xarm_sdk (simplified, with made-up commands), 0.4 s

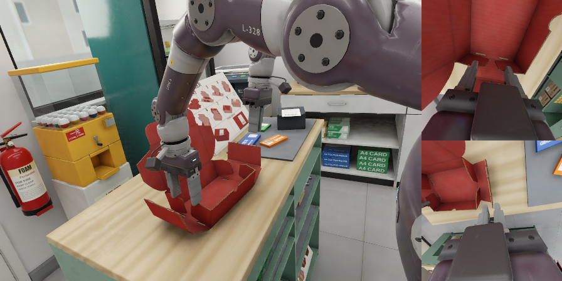R 550 -175 158, 8 18 -98, 11 -98 -17, 14. L 569 119 77, 1 1 -100, -100 -8 -1, 60. Base. Camera 117 446 432, 66 -65 -37, -73 -67 -14
right.set_servo_cartesian([549.7, -174.7, 158.4, -170.1, -5.9, 5.2])
right.set_gripper_position(125)
left.set_servo_cartesian([569.3, 118.7, 77.5, -179.5, 0.6, -85.2])
left.set_gripper_position(546)
base.move(0.0, 0.0, 0.0)

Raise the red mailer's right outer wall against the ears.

right.set_servo_cartesian([596.3, -205.6, 93.0, -166.1, -5.1, 4.1])
right.set_gripper_position(105)
left.set_servo_cartesian([568.8, 118.5, 70.4, -180.1, 0.5, -85.2])
base.move(-0.1, 0.0, 0.0)
